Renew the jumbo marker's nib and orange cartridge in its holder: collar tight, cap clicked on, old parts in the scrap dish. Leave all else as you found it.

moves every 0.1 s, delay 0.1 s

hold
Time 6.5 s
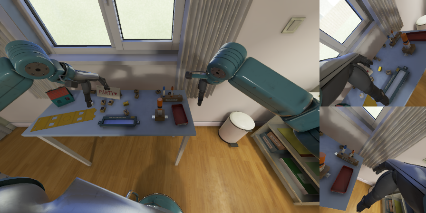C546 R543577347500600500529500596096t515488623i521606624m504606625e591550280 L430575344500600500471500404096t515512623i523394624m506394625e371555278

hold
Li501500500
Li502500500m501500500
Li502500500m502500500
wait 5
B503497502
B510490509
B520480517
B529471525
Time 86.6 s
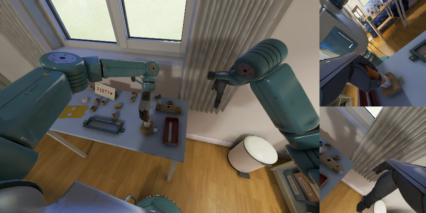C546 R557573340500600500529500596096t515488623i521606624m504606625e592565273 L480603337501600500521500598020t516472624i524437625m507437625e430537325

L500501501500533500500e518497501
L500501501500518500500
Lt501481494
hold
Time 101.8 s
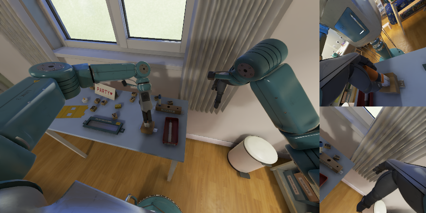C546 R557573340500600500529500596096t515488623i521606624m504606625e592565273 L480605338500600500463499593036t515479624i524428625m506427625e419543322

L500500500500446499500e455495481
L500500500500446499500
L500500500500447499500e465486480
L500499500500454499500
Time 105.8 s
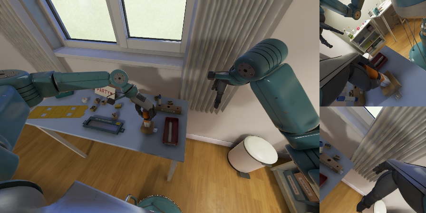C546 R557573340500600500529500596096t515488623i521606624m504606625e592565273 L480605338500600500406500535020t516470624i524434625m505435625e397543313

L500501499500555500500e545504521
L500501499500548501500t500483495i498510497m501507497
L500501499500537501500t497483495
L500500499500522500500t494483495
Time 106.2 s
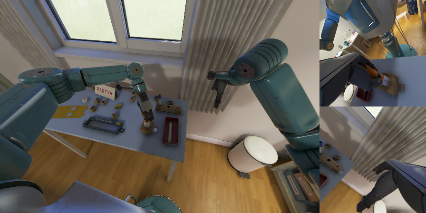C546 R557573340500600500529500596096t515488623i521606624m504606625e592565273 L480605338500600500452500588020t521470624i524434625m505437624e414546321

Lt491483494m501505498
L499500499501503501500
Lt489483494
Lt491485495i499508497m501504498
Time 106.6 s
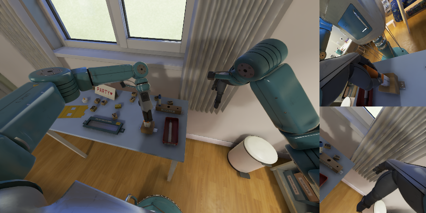C546 R557573340500600500529500596096t515488623i521606624m504606625e592565273 L480605338500600500464500593020t522470624i523434625m506437624e419546322

Lt496494498i500503499m500502499
Lt501500500i500499500m500499500
Lt500501500
Lt500501500i500498500m500498500
L499500500500500500500t499502500i500497500m500498500
Lt499505500i500495500m500495500
Lt496511500i500491500m500488500
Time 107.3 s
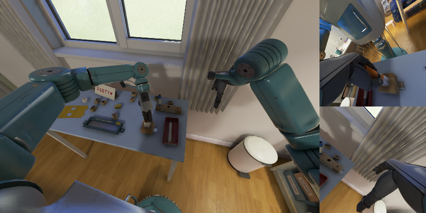C546 R557573340500600500529500596096t515488623i521606624m504606625e592565273 L480605338500600500465500594025t523473624i523432625m506434624e419546322

Lt494515500i500486500m501484500
Lt494514500i500487500m501486501
hold
hold
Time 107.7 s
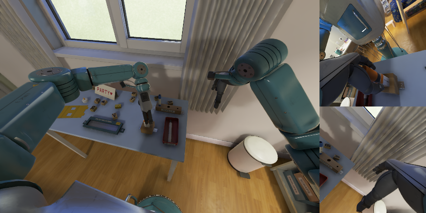C546 R557573340500600500529500596096t515488623i521606624m504606625e592565273 L480605338500600500465500594054t518487624i523418625m506418625e419546322

Lt499502500
Lm500499500
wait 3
L500499500
hold
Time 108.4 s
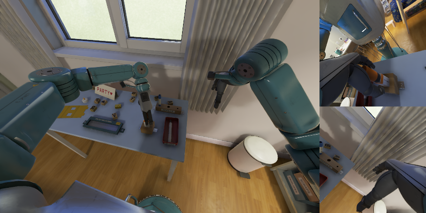C546 R557573340500600500529500596096t515488623i521606624m504606625e592565273 L480605338500600500465500594062t516492624i523415625m507415625e419546322

L500498500
L500497500
L500492500500497500500
L500486500500493500500
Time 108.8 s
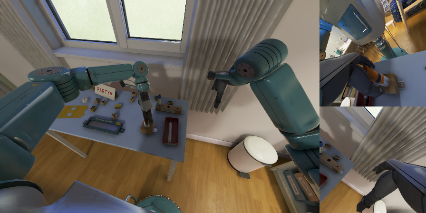C546 R557573340500600500529500596096t515488623i521606624m504606625e592565273 L480603338500600500463500593062t516492624i523415625m507415625e418545322

L500477500500489500500
L500469500500485500500e484484496
L500465500500482500500e482481495
L498464501500482500500e481483493
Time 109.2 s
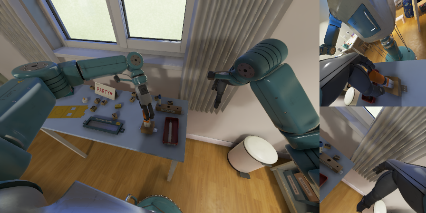C546 R557573340500600500529500596096t515488623i521606624m504606625e592565273 L480593338500600500448500585062t516492624i523415625m507415625e414541321

L490467506500482500500e479486491
L480472511499482499500e478488490
L472478516499483499500
L467482519500484500500
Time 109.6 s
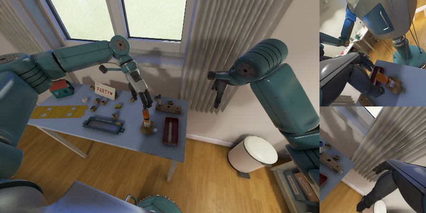C546 R557573340500600500529500596096t515488623i521606624m504606625e592565273 L474580341500600500427500568062t516492624i523415625m507415625e405535318

L472487516500487501500
L481491511500491500500
L491496506500496500500
hold
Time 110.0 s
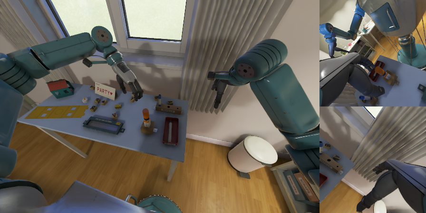C546 R557573340500600500529500596096t515488623i521606624m504606625e592565273 L464575347500600500417500555062t516492624i523415625m507415625e397533313

hold
L500500500
hold
hold
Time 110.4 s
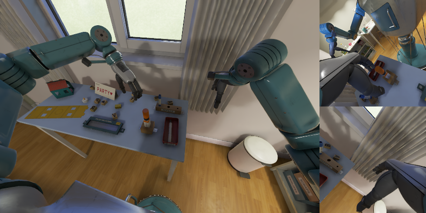C546 R557573340500600500529500596096t515488623i521606624m504606625e592565273 L464575347500600500417500555062t516492624i523415625m507415625e397533313

hold
hold
hold
hold
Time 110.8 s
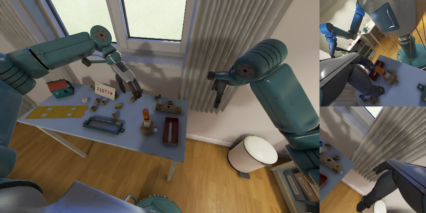C546 R557573340500600500529500596096t515488623i521606624m504606625e592565273 L464575347500600500417500555062t516492624i523415625m507415625e397533313

done
